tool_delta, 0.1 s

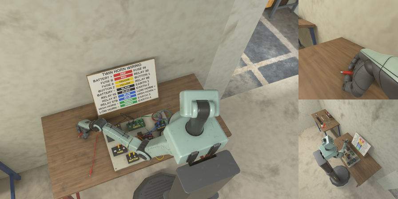R -436 1576 749, -32 91 -26, -64 0 77, 10, tips 23 36 128, 23 77 131, 8 52 89, -14 49 80. Base. Camera 1574, 2 83 56, 100 -3 0

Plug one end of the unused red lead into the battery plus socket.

R499500503500500500499t499500501i500499500m500500499r500500500 B500500500
